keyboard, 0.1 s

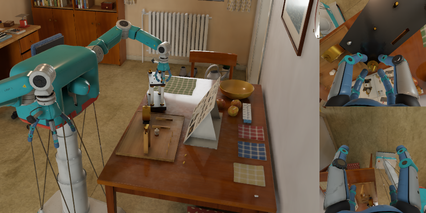R -362 639 959, -1 100 0, -45 -1 89, 126, tips 0 -73 123, 72 0 123, 0 72 123, -72 0 123. L 34 879 1958, -1 100 0, -7 0 100, 38, tips 0 26 123, 25 0 123, 0 -26 123, -26 0 123. Base. Camera 1847, 1 48 88, 100 -2 0

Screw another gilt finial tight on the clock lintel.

L> f2 q12 x20 thumb 0 -5 0 index -5 0 0 middle 0 5 0 ring 5 0 0
